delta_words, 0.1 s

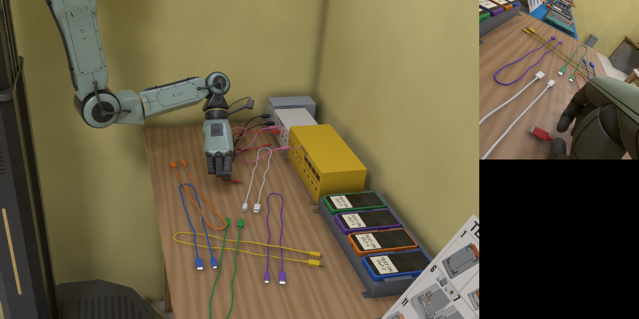R 6 812 1337, 13 99 -5, -3 -5 -100, 3, tips 22 40 129, 24 71 131, 8 52 89, -13 48 80. Base. Camera 830, 2 49 87, 100 -5 0

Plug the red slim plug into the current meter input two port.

R right 3 down 12 near 2 tipnear 1 ccw 3 tipleft 2 close 3t500503499i500496498m500500498r500500498 B500500500
